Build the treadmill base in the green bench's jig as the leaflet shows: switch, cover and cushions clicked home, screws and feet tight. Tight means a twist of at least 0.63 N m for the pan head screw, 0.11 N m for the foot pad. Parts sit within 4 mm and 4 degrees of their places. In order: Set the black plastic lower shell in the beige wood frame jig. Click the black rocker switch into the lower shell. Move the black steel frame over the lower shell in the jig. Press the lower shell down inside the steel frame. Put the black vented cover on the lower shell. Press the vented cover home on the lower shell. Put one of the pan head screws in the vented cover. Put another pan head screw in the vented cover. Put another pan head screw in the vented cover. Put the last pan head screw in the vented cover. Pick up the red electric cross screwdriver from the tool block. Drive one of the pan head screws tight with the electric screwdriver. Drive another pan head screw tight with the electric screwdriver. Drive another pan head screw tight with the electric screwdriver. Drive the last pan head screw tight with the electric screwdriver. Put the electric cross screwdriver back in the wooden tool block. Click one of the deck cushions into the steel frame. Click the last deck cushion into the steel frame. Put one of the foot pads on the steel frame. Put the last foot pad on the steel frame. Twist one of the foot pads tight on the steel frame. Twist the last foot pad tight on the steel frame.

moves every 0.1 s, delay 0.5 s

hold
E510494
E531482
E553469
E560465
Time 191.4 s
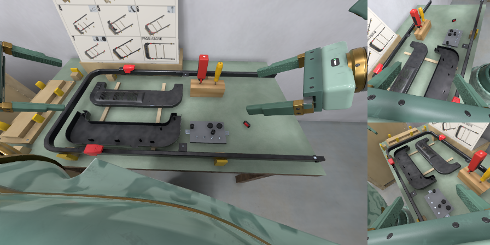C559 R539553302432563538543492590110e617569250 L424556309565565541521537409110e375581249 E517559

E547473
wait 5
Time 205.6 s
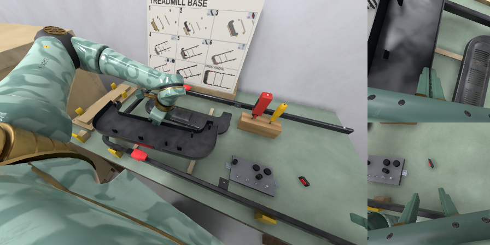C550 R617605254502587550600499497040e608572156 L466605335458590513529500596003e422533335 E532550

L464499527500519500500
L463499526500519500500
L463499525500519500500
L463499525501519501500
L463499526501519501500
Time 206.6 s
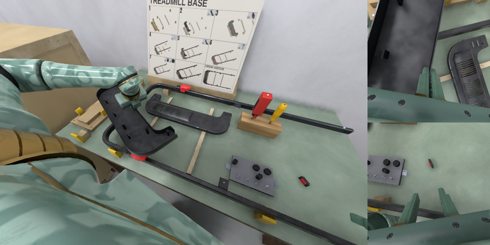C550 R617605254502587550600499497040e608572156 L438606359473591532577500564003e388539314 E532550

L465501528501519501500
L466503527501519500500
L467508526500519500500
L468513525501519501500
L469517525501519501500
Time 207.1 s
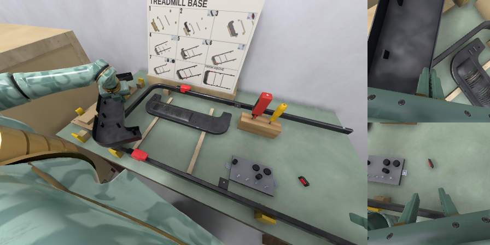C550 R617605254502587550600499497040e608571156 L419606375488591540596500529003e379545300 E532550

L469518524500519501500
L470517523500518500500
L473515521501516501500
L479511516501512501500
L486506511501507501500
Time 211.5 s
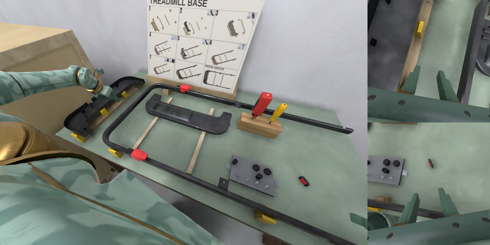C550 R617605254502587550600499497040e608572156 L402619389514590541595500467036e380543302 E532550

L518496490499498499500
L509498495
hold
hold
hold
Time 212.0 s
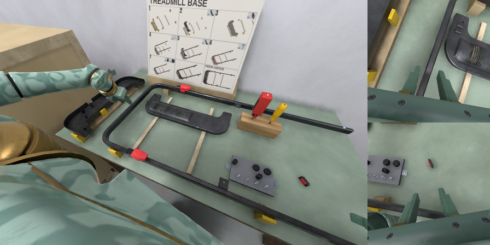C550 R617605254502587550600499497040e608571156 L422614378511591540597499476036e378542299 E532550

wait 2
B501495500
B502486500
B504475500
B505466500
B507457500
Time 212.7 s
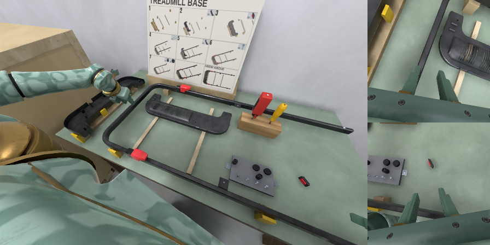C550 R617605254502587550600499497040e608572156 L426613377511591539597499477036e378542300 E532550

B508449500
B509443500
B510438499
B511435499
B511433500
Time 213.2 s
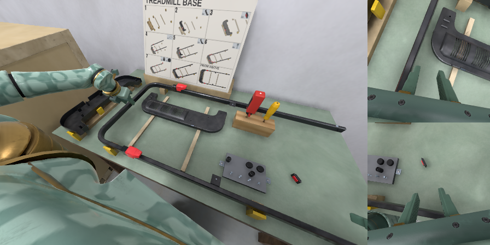C550 R617605254502587550600499497040e608571156 L426613377511591539597498477036e379542300 E532550

B510434500
B510436500
B509440499
B509445499
B508453500
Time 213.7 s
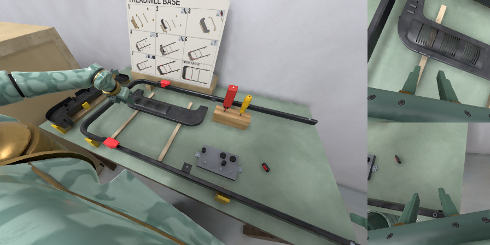C550 R617605254502587550600499497040e608572156 L426613377511591539597498477036e378542300 E532550

B506461500
B504470500
B503480500
hold
hold
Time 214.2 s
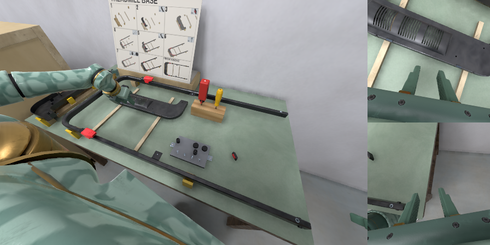C550 R616605254502587550600499497040e607572156 L426613377511591539597499477036e378542300 E532550

hold
hold
hold
hold
hold
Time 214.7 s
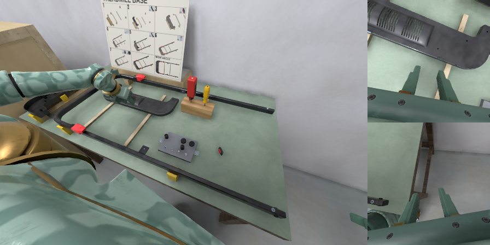C550 R616605254502587550600499497040e607572156 L425613377510591539597499477036e378542300 E532550

L507501499499499500500
L518501499498498500500
L532503499497497500500
L543505498496496500500
L551506497496495500500
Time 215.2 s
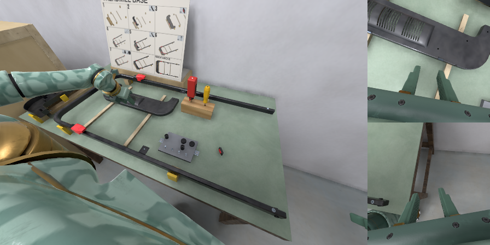C550 R617605254502587550600499497040e608572156 L426613377511591539597499477036e378542300 E532550

L555505495495495500500
L556505491495494500500
L555506487495494500500
L553506483495495500500e536501529
L552504479494495500500
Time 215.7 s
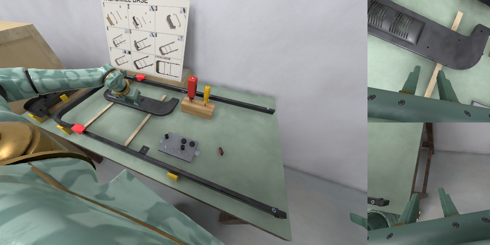C550 R617605254502587550600499497040e608572156 L437615376509593536598498481036e384542308 E532550

L552504477494495500500
L552505476495494500500
L550505473495494500500
L548505469495495500500
L545505465495495500500e541504513
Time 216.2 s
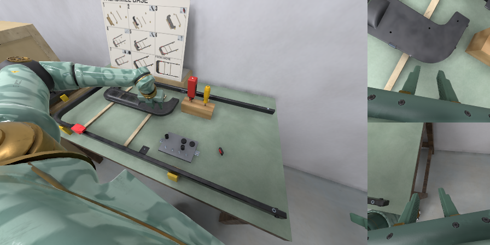C550 R617605254502587550600499497040e608571156 L466618371506596528600497491036e401544325 E532550

L543504463495495500495
L542504461494495500500
L542505460494495500500
L543505461495494500497
L544505464495494499496
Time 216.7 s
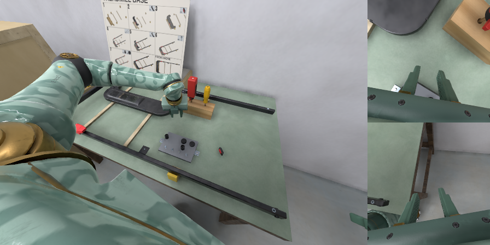C550 R617605254502587550600499497040e608571156 L492621358502598520600497502036e422547335 E532550

L546505466495495499500
L547505467494495500500
L545505469495495500500
L541504473496495499500
L531503479497496499500
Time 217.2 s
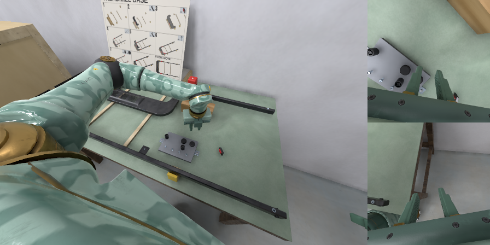C550 R617605254502587550600499497040e608571156 L512623340500599511599499511028e444551339 E532550

L520502486498498499500
L510501494499499499500
hold
L500499500
hold
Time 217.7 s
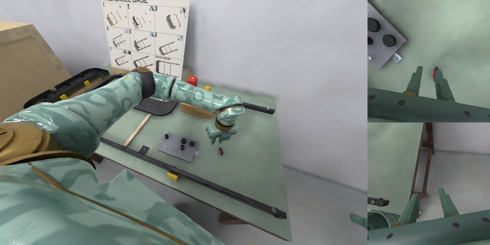C550 R617605254502587550600499497040e608571156 L537626322499600502598500522027e468557335 E532550

L500500500
L500504500
L499509499500501500500
L499514499
L500518499
L500519499
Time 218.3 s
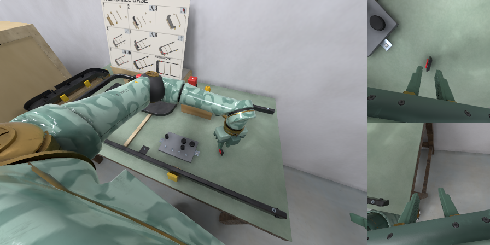C550 R617605254502587550600499497040e608571156 L543626318500600500597500524027e474558333 E532550

L499518499
L499514500500500500500
L499510499
hold
L500501500
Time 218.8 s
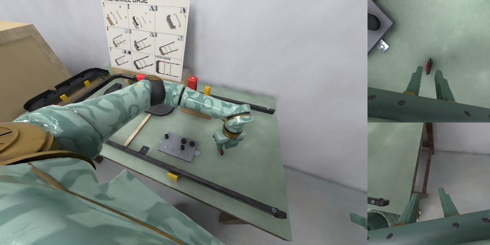C550 R617605254502587550600499497040e608572156 L543632318500600500597500523027e474562332 E532550

hold
L500500500500500500473
hold
hold
hold
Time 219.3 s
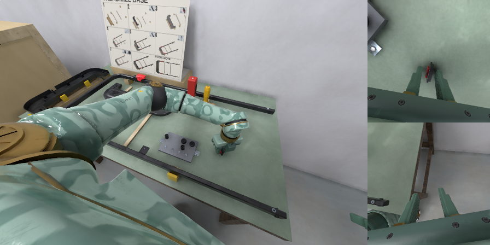C550 R617605254502587550600499497040e608572156 L543639317500600499597501523027e474566330 E532550

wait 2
L500495500
L500492500
L500488500
L498486500
L493488502500501500500
L485492505500503500500
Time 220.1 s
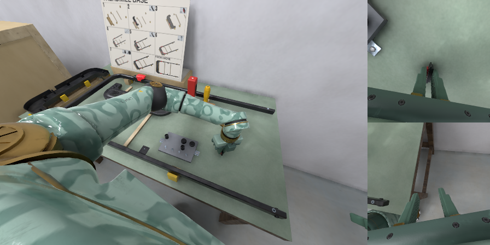C550 R617605254502587550600499497040e608572156 L543639318500600499597500523011e474566330 E532550

L474492510500505500500
L463489514500507500500
L455486516499508501500
L451485517499508501500
L450485518500508501500
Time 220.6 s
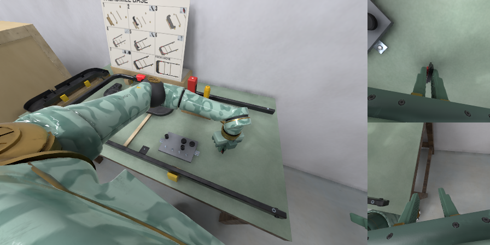C550 R617605254502587550600499497040e608572156 L542634318500600500597500523011e473562332 E532550

L450485519500508501500
L450485518500509501500
L450485518500509501500
L450485518500509501500
L450485519500508501500e451482489
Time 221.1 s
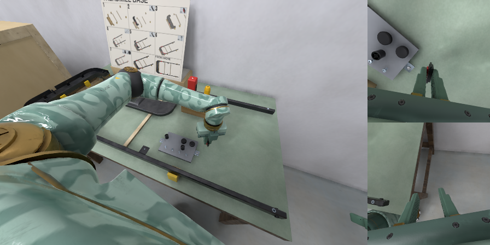C550 R617605254502587550600499497040e608572156 L523627325500600499599500511011e454557338 E532550

L452486517500508500500e455483486
L457487516500507500500
L468490512500506501500
L479493508
L490496504500502501500
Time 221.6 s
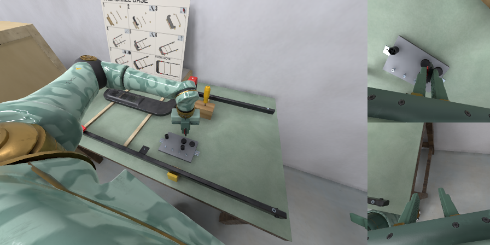C550 R617605254502587550600499497040e608572156 L498620334500600500600500495011e427549337 E532550

L496499501
hold
hold
hold
B501504501
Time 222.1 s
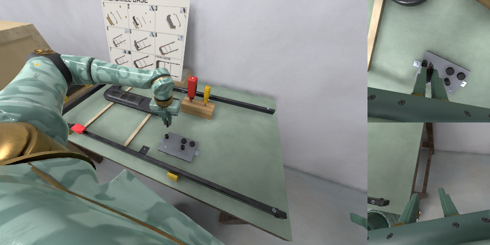C550 R617605254502587550600499497040e608572156 L480614341500600500599500484011e410543330 E532550

B502511502
B503520504
B504528506
B505536508
B506543509
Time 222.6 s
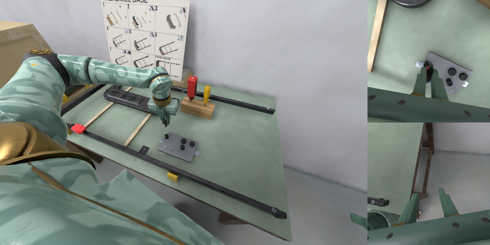C550 R617605254502587550600499497040e608571156 L478614342499600500599500483011e409543330 E532550

B507549510
B507555511
B508560513
B509565514
B509568514
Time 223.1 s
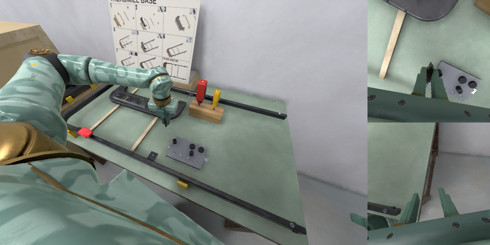C550 R616605254502587550600499497040e609571154 L478614342499600500599501483011e411542329 E532550

B509569514
B509569515
B509569515
B509569514
B509566514
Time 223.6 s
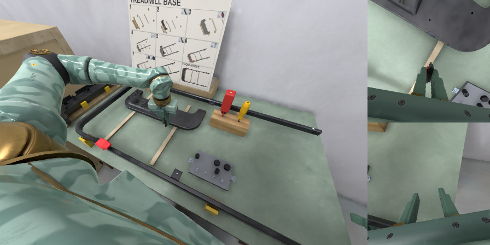C550 R617605254502587550600499497040e607571156 L478614342499600500599501483011e409543330 E532550

B509562513
B508557512
B507552511
B506546510
B506539508
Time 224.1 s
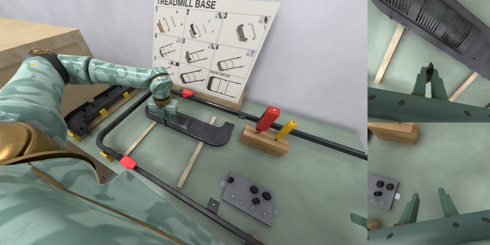C550 R617605254502587550600499497040e610571153 L478614342500600500599500483011e412542328 E532550

B505531506
B503523505
B502514503
B501506502
hold
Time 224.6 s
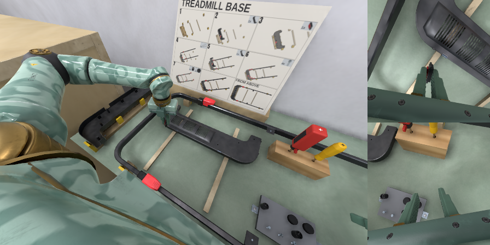C550 R617605254502587550600499497040e609571154 L478614342500600500599500483011e411542329 E532550

hold
hold
hold
L494497502500501500500
L487493505500502500500
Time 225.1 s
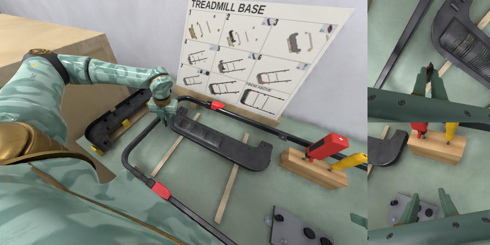C550 R617605254502587550600499497040e608571155 L478614342500600500599500483011e409542330 E532550

L475489510500503500500
L465489515500504500500
L457491518500506500500
L453495520500507500500
L450498521500506501500
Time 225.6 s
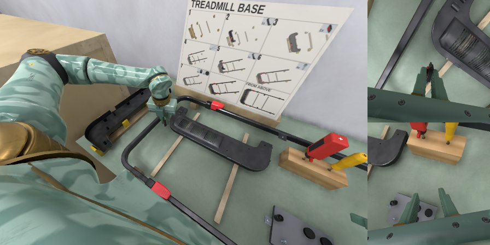C550 R617605254502587550600499497040e607571156 L476613342499600500598500482011e408542330 E532550

L449499522500506501500
L450499522500506501500
L450500521500506500500
L450500521500506500500
L450500521500507501500
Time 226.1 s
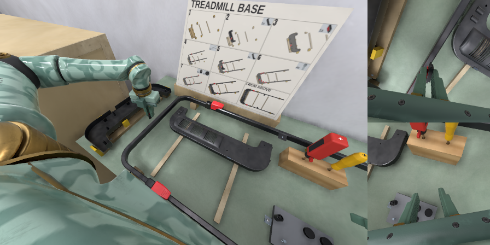C550 R617605254502587550600499497040e608571156 L457609351500600499596499473011e395541320 E532550

L451501522500507501500
L451504522501506501500
L452509521501506500500
L454514520501506500500
L458517519500506501500
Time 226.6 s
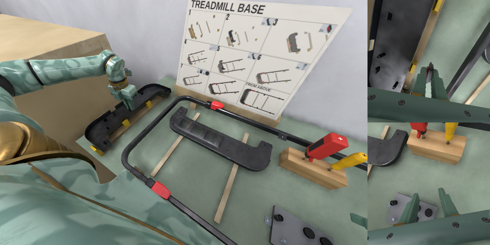C550 R617605254502587550600499497040e608572156 L431609362501600499593499463011e385542309 E532550

L463518517500506501500
L473515512501504501500
L483510508501503500500
L492505504
L497501502
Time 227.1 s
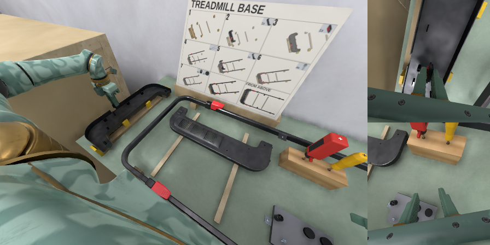C550 R617605254502587550600499497040e608571156 L406613373501600499588499453011e383542307 E532550

hold
L500500500
hold
hold
hold
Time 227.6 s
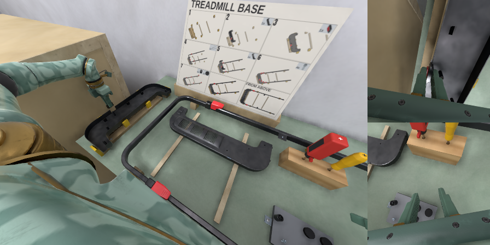C550 R617605254502587550600499497040e608571156 L395619378500600499585499447011e385543310 E532550

hold
L500501499
L500503499
L500505499
L500507500
L500506500
L500504500
L501504500
hold
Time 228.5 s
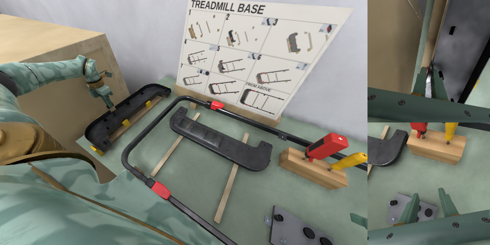C550 R617605254502587550600499497040e608571156 L395620378500600499585499447011e385543310 E532550

L501504499500500500500
hold
hold
L500502500
L501506500
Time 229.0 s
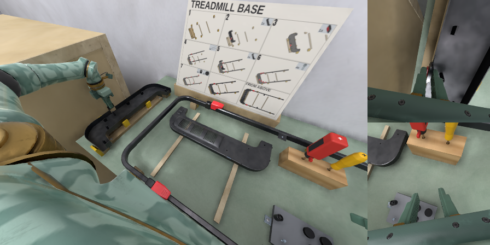C550 R617605254502587550600499497040e608572156 L395622378500600499585500447011e386543311 E532550

L501509499
L501510498
L502509498
L503509498
L503509498
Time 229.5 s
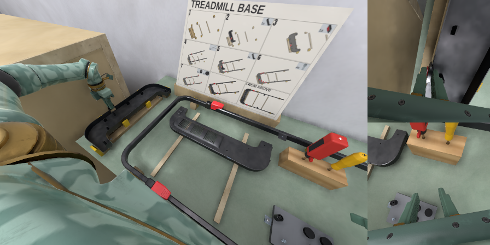C550 R617605254502587550600499497040e608571156 L396623378500600499585500447011e386544311 E532550

L504511497
hold
L504509497
L502505498
L500501499
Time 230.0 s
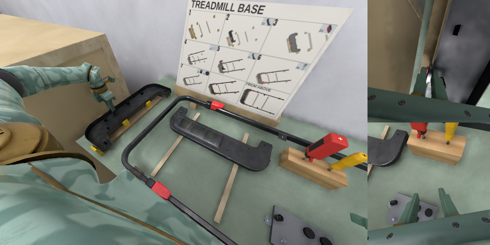C550 R617605254502587550600499497040e608571156 L396627378500600500585500448011e387544312 E532550

L500498499
L500496500
L500495500
hold
hold
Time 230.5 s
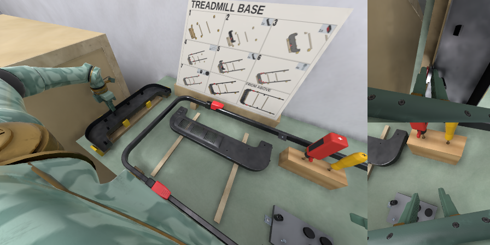C550 R617605254502587550600499497040e608572156 L396627378499600500585501448011e387544312 E532550

hold
L500501500
L500502500500500499512
hold
L500500499
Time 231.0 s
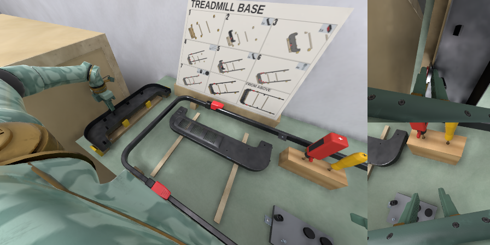C550 R617605254502587550600499497040e608571156 L395626378499600499585500447011e387544312 E532550

hold
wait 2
L500494500
L500489500
L500483500
L501480499
